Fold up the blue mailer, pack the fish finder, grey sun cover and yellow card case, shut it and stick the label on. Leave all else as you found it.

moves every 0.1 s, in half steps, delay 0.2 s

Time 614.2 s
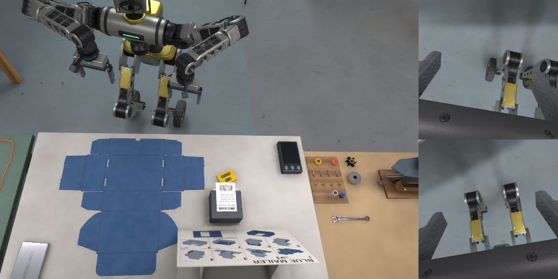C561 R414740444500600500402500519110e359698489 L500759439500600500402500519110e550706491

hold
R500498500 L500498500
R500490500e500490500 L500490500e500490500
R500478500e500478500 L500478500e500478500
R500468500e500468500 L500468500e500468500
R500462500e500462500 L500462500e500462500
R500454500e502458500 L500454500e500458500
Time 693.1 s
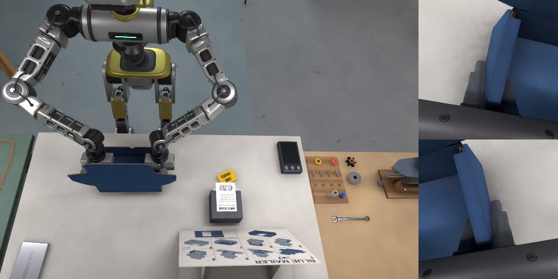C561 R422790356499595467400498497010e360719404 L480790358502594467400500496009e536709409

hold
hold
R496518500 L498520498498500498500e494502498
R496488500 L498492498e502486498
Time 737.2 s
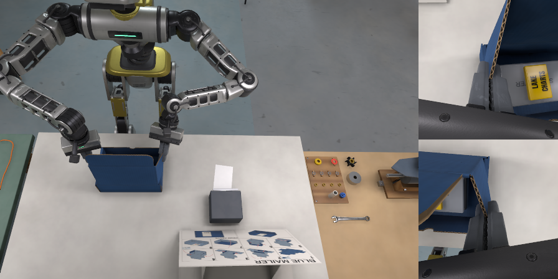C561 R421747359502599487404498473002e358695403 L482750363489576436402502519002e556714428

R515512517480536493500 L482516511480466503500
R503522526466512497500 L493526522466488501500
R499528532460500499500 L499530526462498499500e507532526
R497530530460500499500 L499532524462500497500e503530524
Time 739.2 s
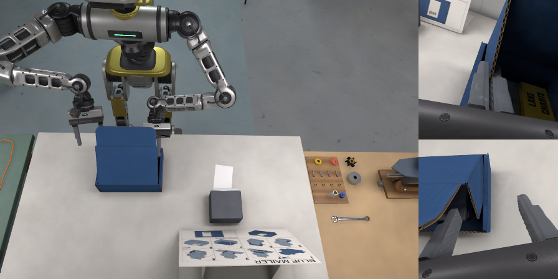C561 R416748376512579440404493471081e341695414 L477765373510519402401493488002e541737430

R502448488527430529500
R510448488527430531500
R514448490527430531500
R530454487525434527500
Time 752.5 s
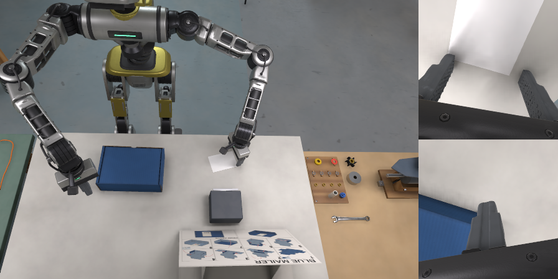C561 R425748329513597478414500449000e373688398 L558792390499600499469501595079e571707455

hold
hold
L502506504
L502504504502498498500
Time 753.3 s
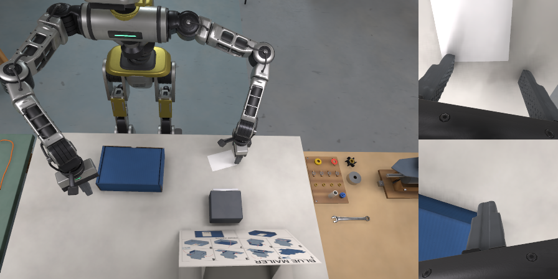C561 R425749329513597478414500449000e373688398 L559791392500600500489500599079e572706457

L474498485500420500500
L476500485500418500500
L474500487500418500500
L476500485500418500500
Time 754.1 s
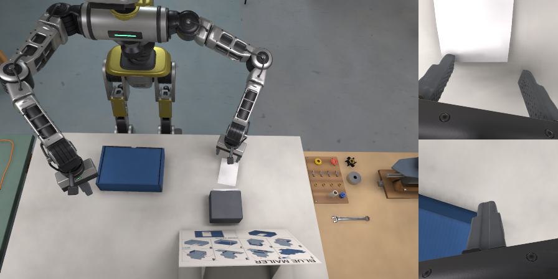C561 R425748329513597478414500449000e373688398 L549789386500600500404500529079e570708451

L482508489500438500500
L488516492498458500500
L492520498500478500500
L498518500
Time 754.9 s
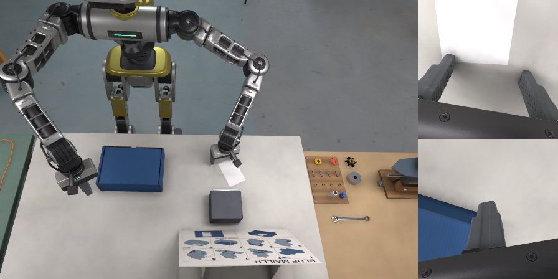C561 R425748329513597478414500449000e373688398 L544792384500600500404500472079e567712447

L532506505500534502500
L534508505500536500500
L534508501500536500500
L534506499500534500500
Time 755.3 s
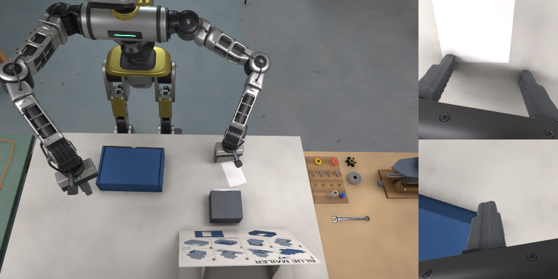C561 R425748329513597478414500449000e373688398 L548792384500600500400500491079e568711448

L532506499500534500500
L532506497500536502500
L532506495500536500500
L530506491500534500500
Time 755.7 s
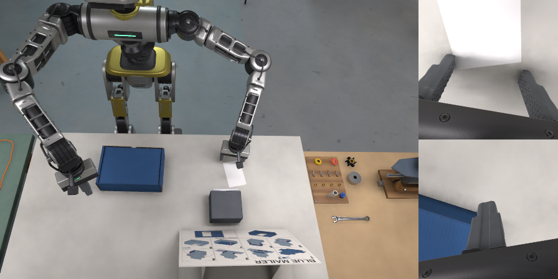C561 R425748329513597478414500449000e373688398 L555792384500600500402500517079e569710449

L528506489502534500500
L528506487500534500500
L525506485500534500500
L525506485500532500500
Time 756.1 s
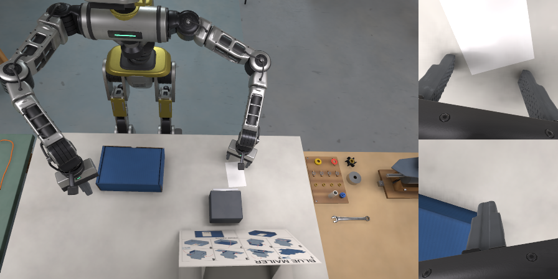C561 R425748329513597478414500449000e373688398 L562792382500600500409500542079e569710449

L514506488500520500500
L504506496
hold
hold
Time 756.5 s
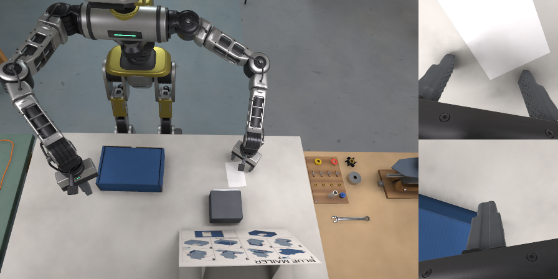C561 R425748329513597478414500449000e373688398 L565792380500600500419500558079e568711447

L500484500
L498466500500504500460
L490470490500528500460
L483488483500552500463e495494484
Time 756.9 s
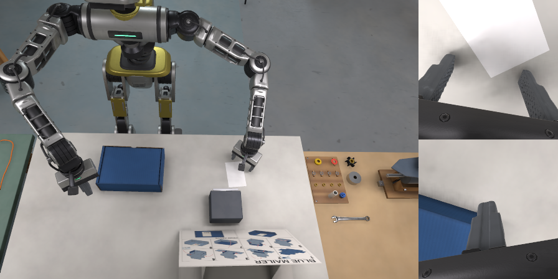C561 R425749329513597478414500449000e373688398 L566790380500600500419500559079e568710447

L479498477500562500500
L479500479500566500500
L481498481500566500500
L481500481500562500500
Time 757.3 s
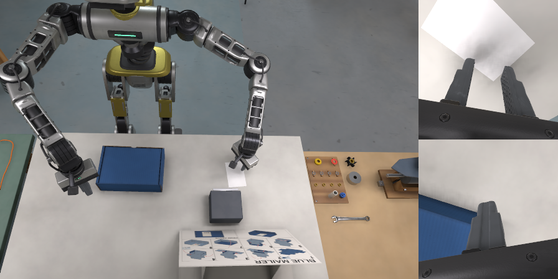C561 R425748329513597478414500449000e373688398 L562787376500600500448500585034e567709445

L486514486500544500500
L490524492500526500500
L496522498500512500500
L498516498
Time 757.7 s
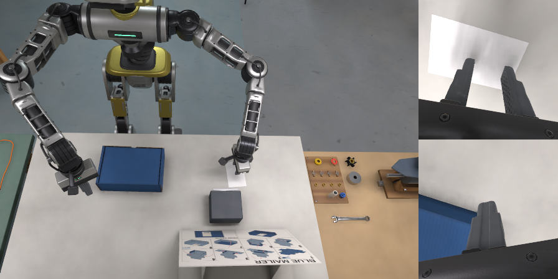C561 R425749329513597478414500449000e373688398 L558789373500600500485500599034e565711441

L500512500
L500510500
hold
hold
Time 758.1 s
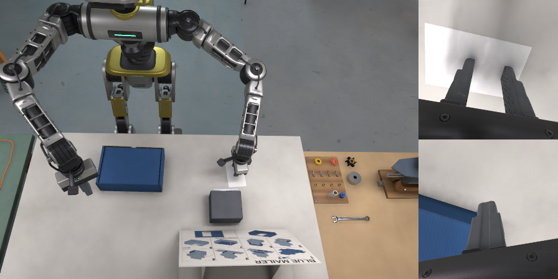C561 R425748329513597478414500449000e373688398 L558792373500600500488500599034e564712440

L502500500
L502494500
L500482500
L500474500
L500470500
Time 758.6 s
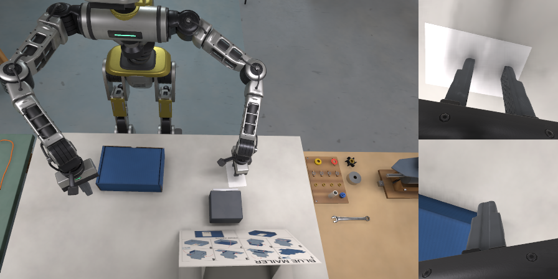C561 R425749329513597478414500449000e373688398 L558792373500600500488500599034e564712440

L500472500
L500484500
L500494500
hold
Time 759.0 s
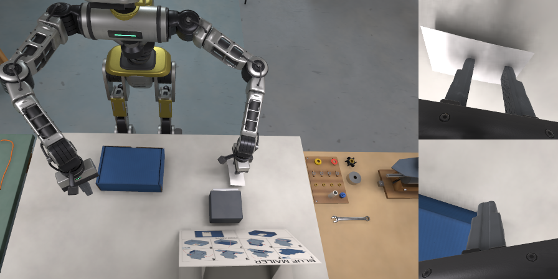C561 R425748329513597478414500449000e373688398 L558786373500600500488500599034e565710441

hold
hold
L490500512500514500500
L481500523500530500500
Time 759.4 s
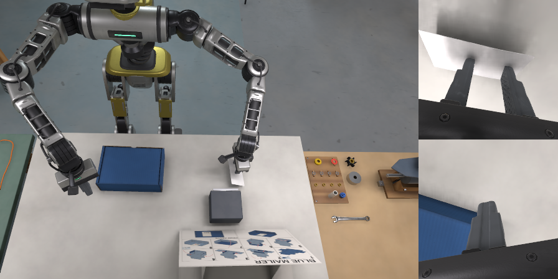C561 R425748329513597478414500449000e373688398 L558785373500600500488500599034e566710442

L479500527500536500500
L479502527500536500500
L479502527500536500500
L479500527500536500500
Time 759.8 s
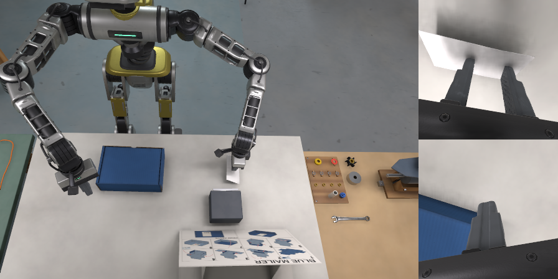C561 R425748329513597478414500449000e373688398 L555785377500600500506500600034e567709445

L479500525500536500500e508488512
L479500525502536500500
L475500523502534502500
L473500523500534500500
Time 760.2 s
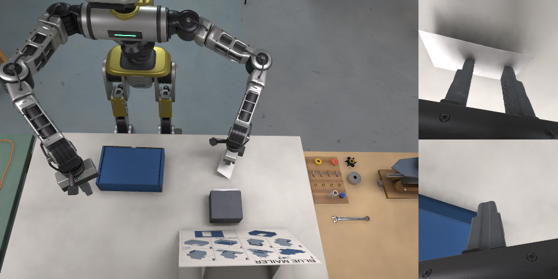C561 R425749329513597478414500449000e373688398 L550785383501600500533500594034e569707449

L469500523500536500500
L461500525500536500500
L457502523500534500500
L457500521500534500500
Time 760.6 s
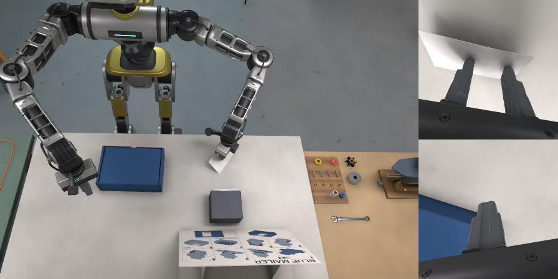C561 R425748329513597478414500449000e373688398 L544785388500600500558500582034e570706451

L455500519502536502500
L455500517500536500500
L455500517500534500500
L454500514500534500500
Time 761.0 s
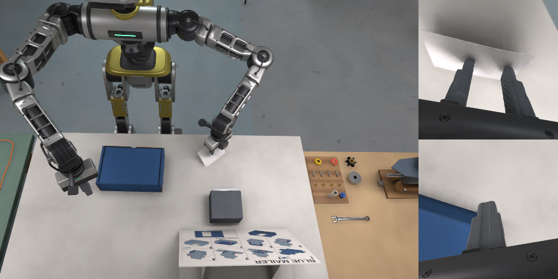C561 R425748329513597478414500449000e373688398 L535785393500600500578500563034e570707451

L452500512500530500500
L452500510500526500500
L450500510502526500500
L450500508502524500500
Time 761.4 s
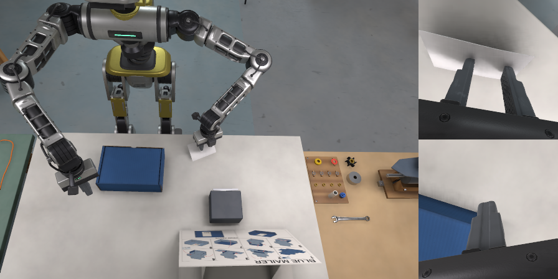C561 R425748329513597478414500449000e373688398 L524785396501600500591500541034e569708448

L448500506500524502500e485508471
L452500506500524502500e485506471
L472500503500514500500
L492500500
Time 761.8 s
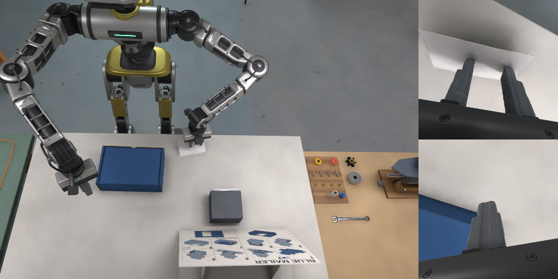C561 R425749329513597478414500449000e373688398 L513785398500600500597500523034e566711443

hold
hold
R510498554511516480530
R522496611521532459500
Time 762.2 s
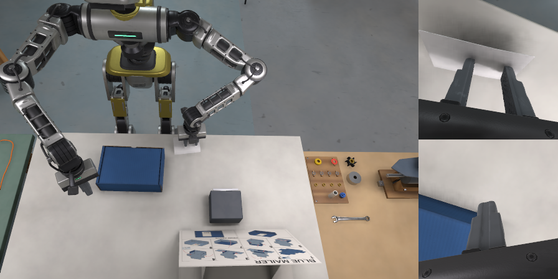C561 R425748329513597478414500449000e373688398 L509785398500600500599500517034e565711440

R524494631524538453500e388510544
R526494631524538451500e396510553
R528494629526538451500e406516557 L500502504
R526494629528538451500e414524561 L500500508
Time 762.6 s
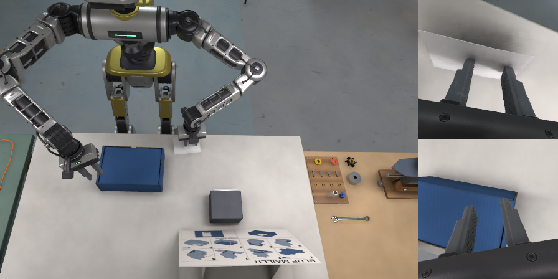C561 R429748348533593484409526468030e357689403 L509785398500600500599500517034e565711440

R532498625526538451500e430526560 L500498508
R538508617526538451500 L500500508
R549522596523534457500 L502500508
R556536574519528465500 L502500508
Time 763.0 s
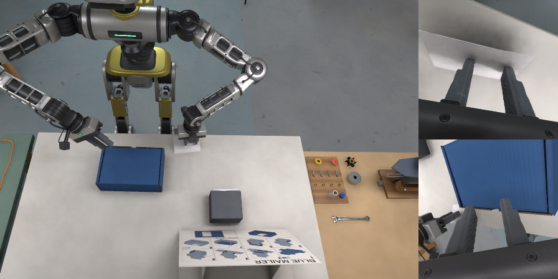C561 R435747376561578486421561502030e338693416 L509785400500600500599500517034e565711441

R558542562517524467500 L500502506
R556542556515522468500 L500502506
R554540550513520472500 L500500506
R552540548513520474500 L500500504
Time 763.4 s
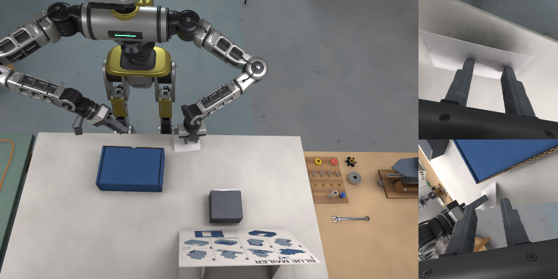C561 R447754393577560480445579528030e335706421 L509785401500600500599500517034e566711442

R552542548513522472500 L500500502
R550542548513524472500e536622577
R555546544515524472500
R565552538513522472500
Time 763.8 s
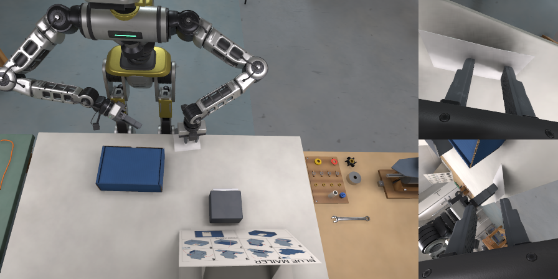C561 R459763404585545473469584543030e341732430 L509785402500600500599500517034e566711443

R565550524511516478500
R556542504504508490500
R550536488
R549532482
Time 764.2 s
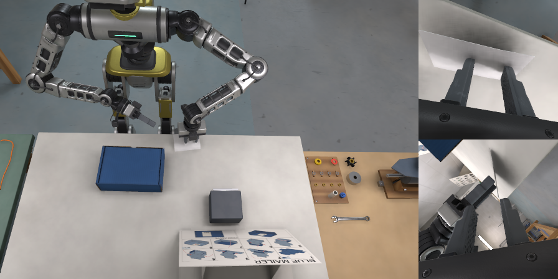C561 R472773412588532464493583555030e354755449 L509785402500600500599500517034e566711443

R537524485
R516512495
hold
hold
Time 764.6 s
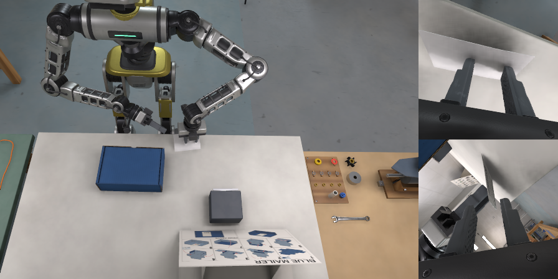C561 R482780409588531463494583555030e365760449 L509785402500600500599500517034e566711443

hold
R518506493
R535512485e535504481
R541512483
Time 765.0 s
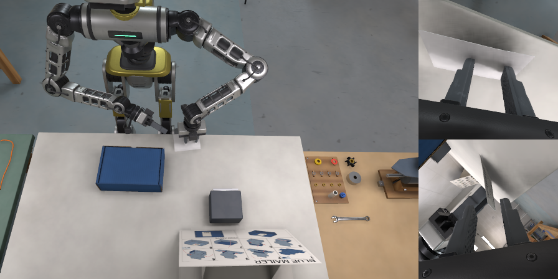C561 R483781409587531463494583555030e365760449 L509785402500600500599500517034e566711443

R538512485
R530510489
R522508491
hold
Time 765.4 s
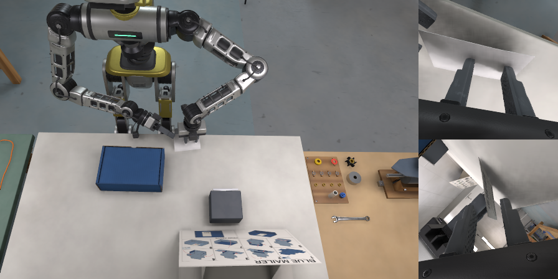C561 R492783405587531463494583555030e373761446 L509785402500600500599500517034e566711443

hold
R500500500502500500470
hold
hold
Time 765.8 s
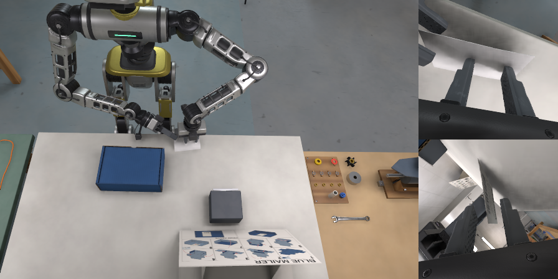C561 R494784405587531463494583555030e376762445 L509785402500600500599500517034e566711443

hold
hold
hold
L508498500
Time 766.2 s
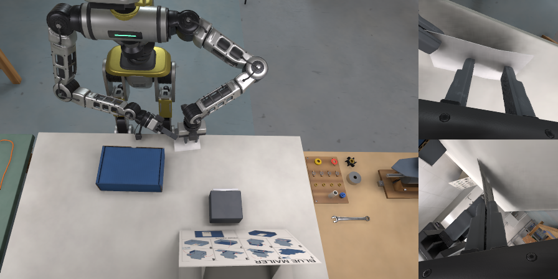C561 R494784404588531463494583556000e377762444 L509785402500600500599500517034e566711443

L516496501
L522496501
L524496501
L534494503
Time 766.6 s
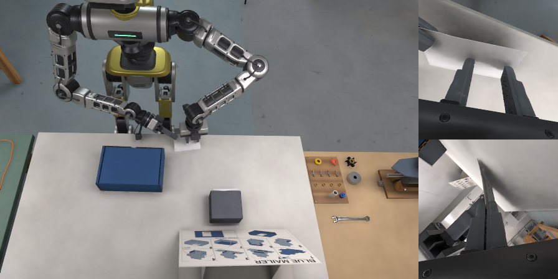C561 R494784404588531463494583556000e377762444 L512784402500600500599500517034e567710444

L542492503
L544492503
L546494503
L546494503
